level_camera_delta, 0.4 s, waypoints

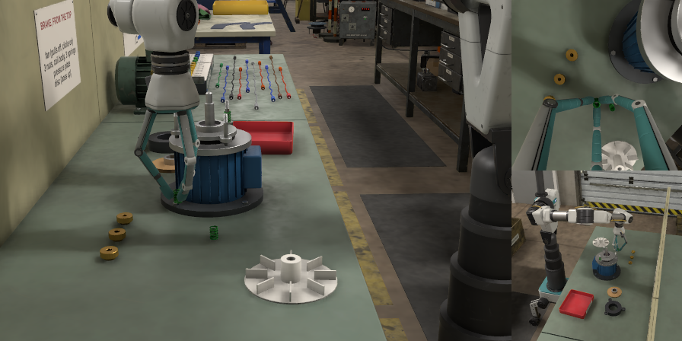R -133 388 1020, 0 100 0, 100 0 2, 10, tips 0 -12 199, 10 5 199, -10 6 199. Base. Camera 466, 0 32 95, 100 1 0

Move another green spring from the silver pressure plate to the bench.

R502559485499500501490t500507498i491495496m509495496 B500500500
